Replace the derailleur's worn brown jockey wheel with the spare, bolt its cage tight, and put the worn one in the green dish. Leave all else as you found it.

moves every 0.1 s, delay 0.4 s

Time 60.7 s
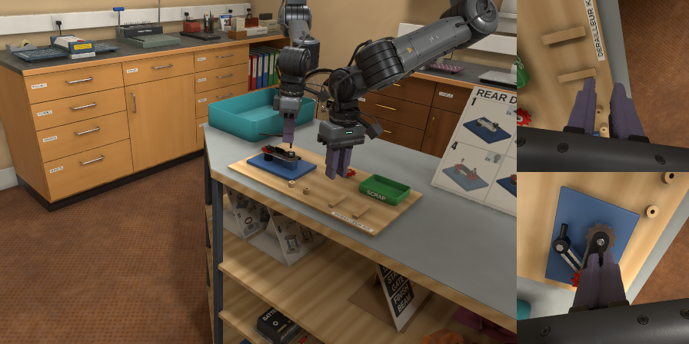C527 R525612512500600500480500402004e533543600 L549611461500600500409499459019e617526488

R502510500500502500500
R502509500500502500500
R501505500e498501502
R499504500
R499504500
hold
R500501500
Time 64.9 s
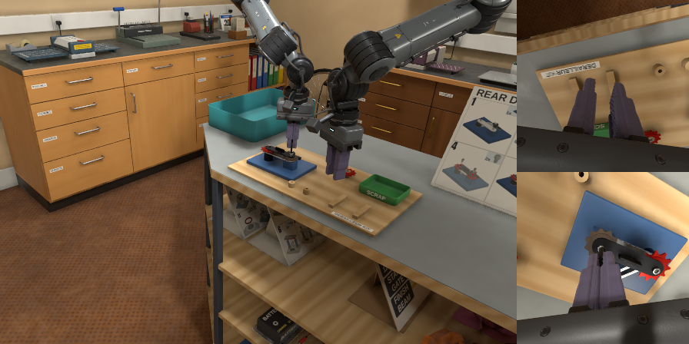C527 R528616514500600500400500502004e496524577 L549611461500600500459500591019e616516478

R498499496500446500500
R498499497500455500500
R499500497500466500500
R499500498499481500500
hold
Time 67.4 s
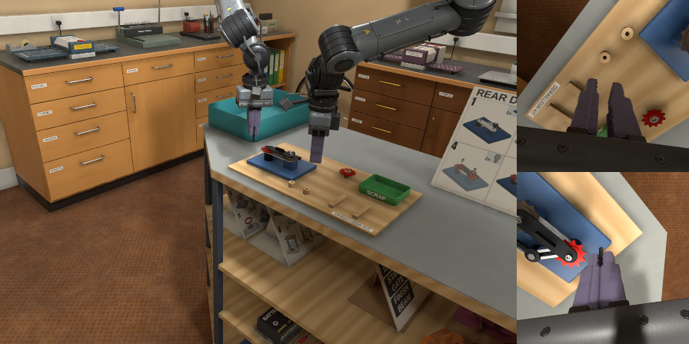C527 R498610522500600499400500494004e475516588 L538611487500600500536501593015e608518481

R470498510500542500500 L488507530500530500500
R470499510500542500500 L494510514500520500500e489503508
R470499510500542500500 L498507504500510500500
R470499510500542500500 L500502501500503500500
R470498510500541500500
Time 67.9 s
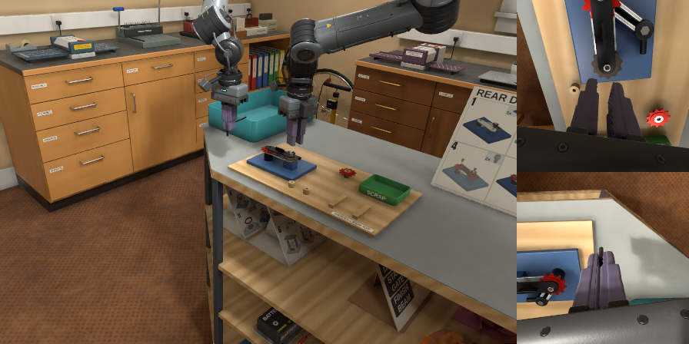C527 R482609527500600500422500563004e472517596 L529612510500600500587500548015e596518485

R472499510500539500500
R478499507500530500500
R486499504500520500500
R493500502500511501500
hold
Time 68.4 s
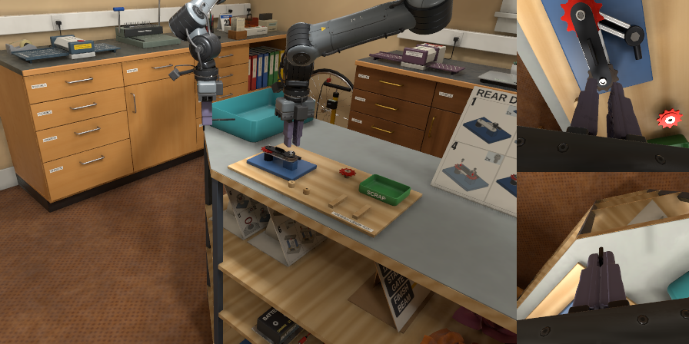C527 R464609534500600500498500600004e469518604 L528614512500600500593500536015e593519487

R500500500
hold
L499502500
L500511500
L500518500
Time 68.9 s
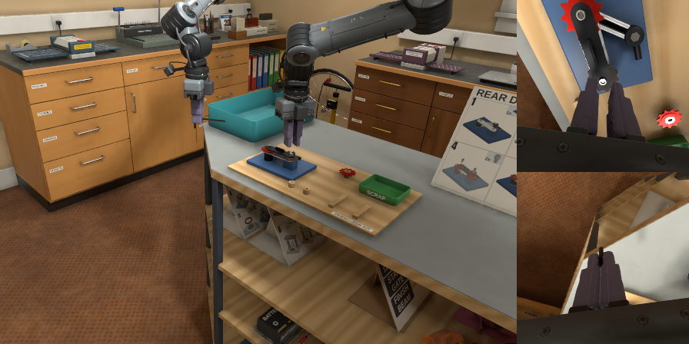C527 R460609535499600500518501598004e469519605 L528614512500600500593500536015e593519487

L500516501
L500510500
hold
hold
L500500500500500500484
hold
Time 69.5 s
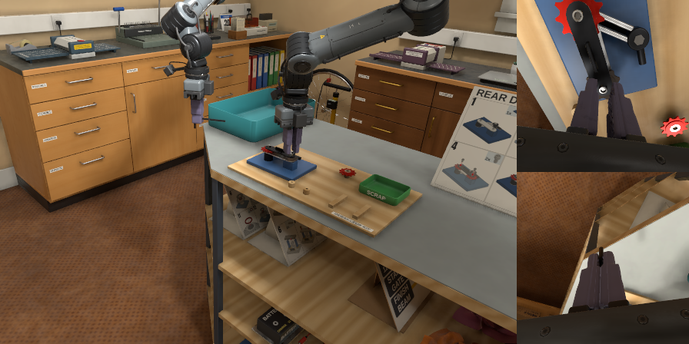C527 R460609535499600500518500598004e469519605 L528620512500600500593500536015e592520489

L500501500
hold
hold
hold
hold
hold
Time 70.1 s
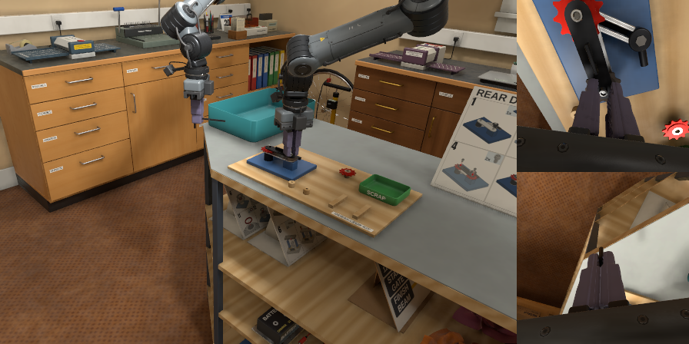C527 R460609535500600500518501598004e469519605 L528621512500600500593500536008e592520490

L499500500500480500500
L499500500500459500500
L499500500500448500500
L499500500500444501500e514517515
L499500500500442501500
L499500500500442500500
L499500500500442500500
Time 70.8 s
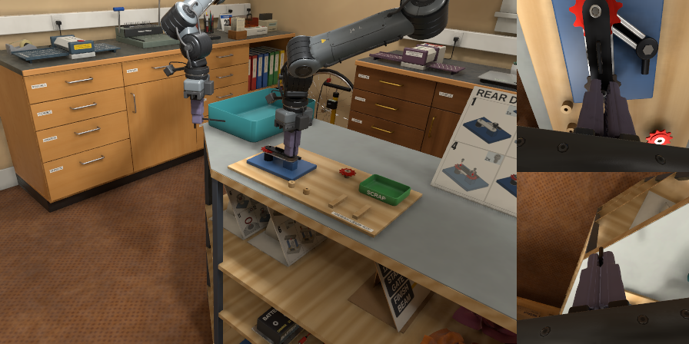C527 R460609535500600500518501598004e469519605 L528621512500600500578500563008e593523491

L499500500500442501500e512516521
Re503503500 L499500501500442501500
L499500501500442500500
L499500501501442500500
L499500501500442501500
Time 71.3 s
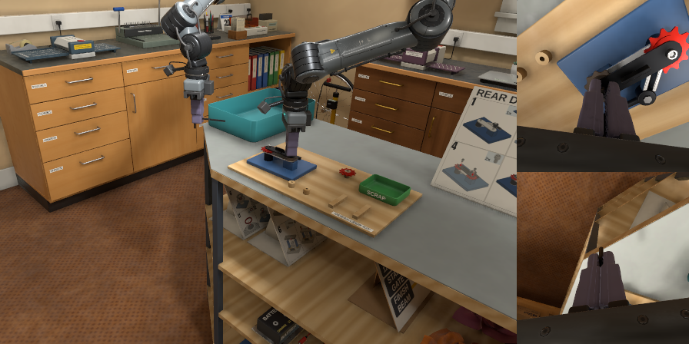C527 R460609535500600500518501598004e469519605 L528621512500600500479500598008e600531500

L499500501500442500500e511514531
L499500501501441500500
L499500501500441500500
L498500501500442500500
L498500501501442501500
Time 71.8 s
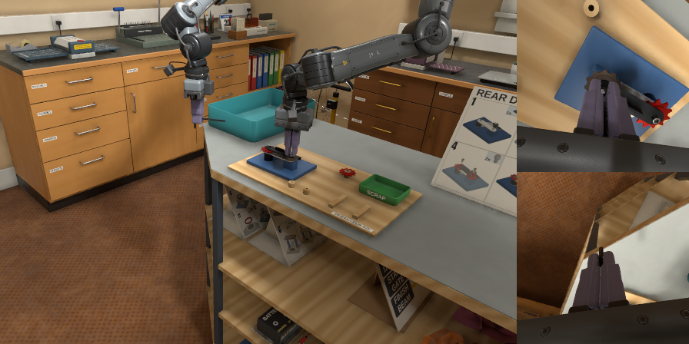C527 R460609535500600500518501598004e470519606 L528621512500600500403500524008e606539513

L498500501500442501500
L498500501500442501500
L498500501500442501500
L498500500500442501500
L498501500500442501500
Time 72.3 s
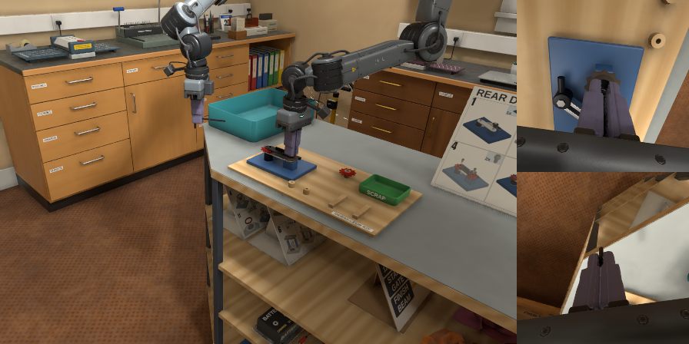C527 R460609535500600500518501598004e470519606 L528621512500600500446500416008e611545531

L498501500500442500500
L498500500500442501500
L498500500500442501500
L498500500500442501500
L498500500500442501500
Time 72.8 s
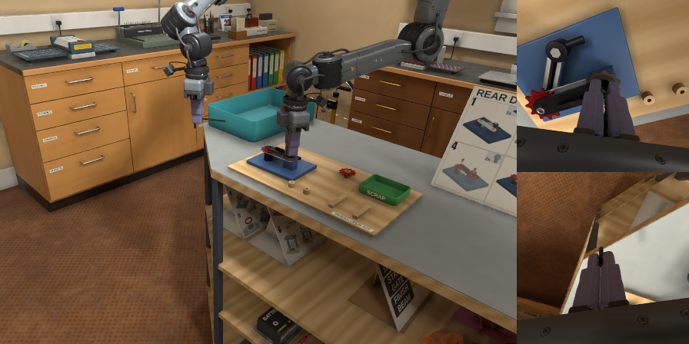C527 R460609535500600500518501598004e470519606 L528621512501600500552499415008e612545539

L499500500500443500500
L499500500500447500500
L499501500500453500510
L499501500500469500508e493498505
L499501500499486500500
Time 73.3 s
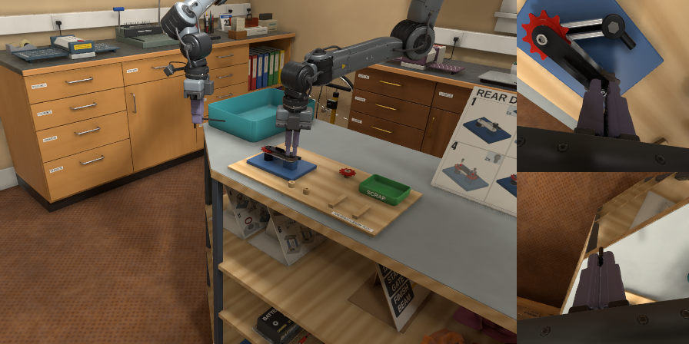C527 R460609535499600500518501598004e470519606 L528621512500600500600500510008e607545545

L499501500499496500500
hold
L499499499
hold
hold
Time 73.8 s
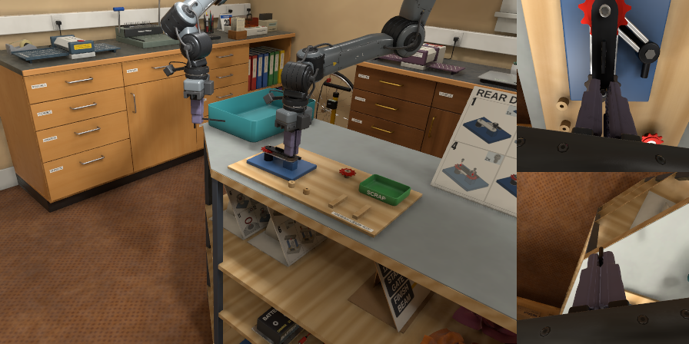C527 R460609535499600500518501598004e470519606 L528621512501600500576499565015e603544548

hold
L500500500500520501500
L500500500500541501500
L501500500500552500500
L499500500500557500500
L499500500500558500500
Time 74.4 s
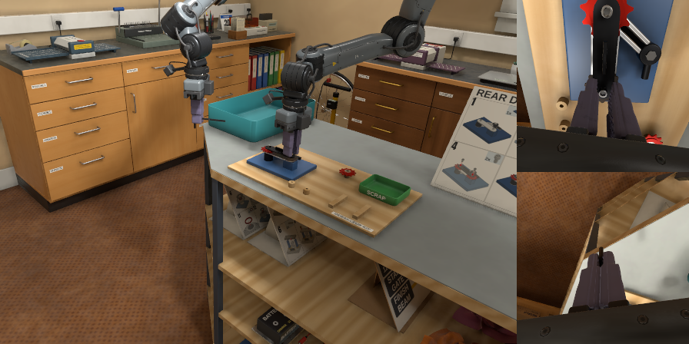C527 R460609535499600500518501598004e470519606 L528621512500600500576500565016e603544548

L500500500500558500500
L500500499501558500500
L500500499501557500500
L500500500500557500500
L500500501500558500500
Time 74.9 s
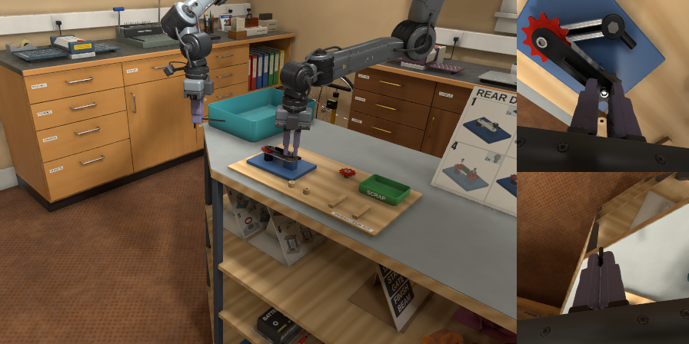C527 R460609535499600500518501598004e470519606 L528621512500600499593500463016e611545541

L500500500501558500500
L500500500501558500500
L500500500500558500500
L500499500500558500500
L500500500501558500500
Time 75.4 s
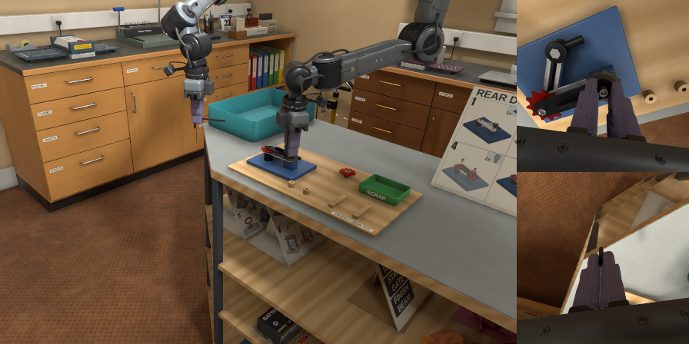C527 R460609535499600500518501598004e470519606 L528621512500600500507500400016e612545534

L500500500501557500500e490492472
L499500500500557500500
L500500499500558500500
L500500500501558500500
L500500500501558500500
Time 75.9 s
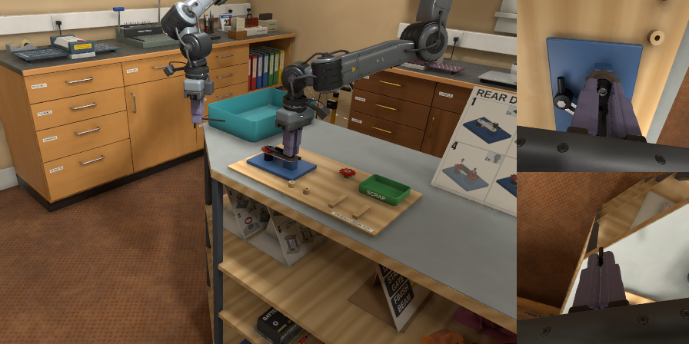C527 R460609535499600500518501598004e470519606 L528621512500600500419500441016e610543525

L500500500500558500500e489487476
L500500500500558500500
L500500501500558500500
L500499500500557500500
L500500500500557500500e489485484
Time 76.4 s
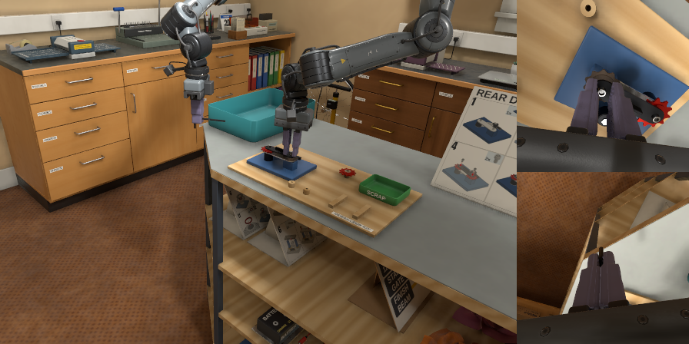C527 R460609535499600500518501598004e470519606 L528621512500600500418500557016e603535505

L500500500500558500500
L500500500500558500500
L499499500500557500500
L499500500501554500500e489487490
L500500500501547499492
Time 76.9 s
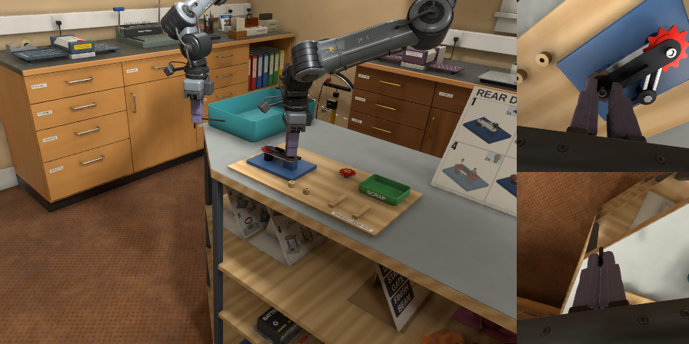C527 R460609535499600500518501598004e470519606 L528621512500600500503500600016e598528496

L501500500500530500500
L499499500500514500500
L500500500500505500500
hold
hold
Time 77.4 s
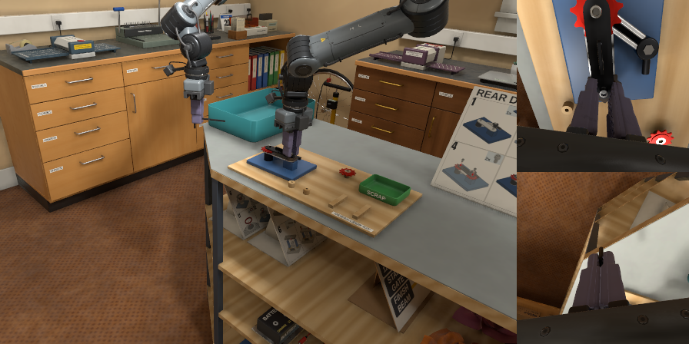C527 R460609535499600500518501598004e470519606 L528621512500600500590500543016e591519489

hold
hold
L499500500500480500495
L499500500500458500495
L499500500500447500495
L499500500500443500500e513517513
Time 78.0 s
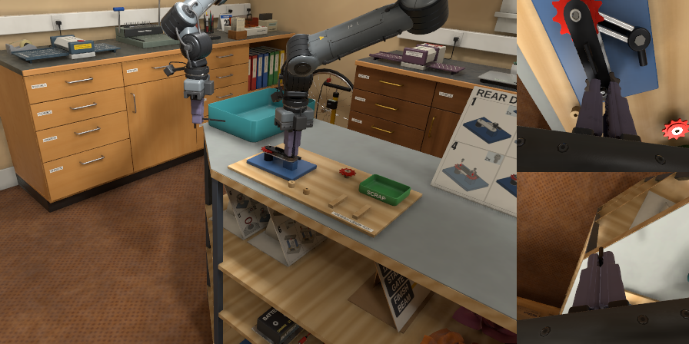C527 R460609535500600500518501598004e470519606 L528621512500600500593500536009e591519489

L499500500500442500500
L499500500500442500500
L499500500500442500500
L499500500500442500500e512516520
L499500501500442500500
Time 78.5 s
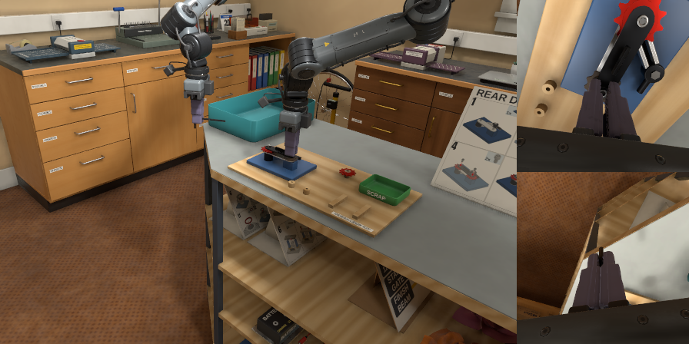C527 R460609535500600500518500598004e470519606 L528621512500600500534500594009e595525493

L499500501500442500500
L499500501500442500500
L499500501500442500500e511516528
L499500501500441500500
L499500501500441500500
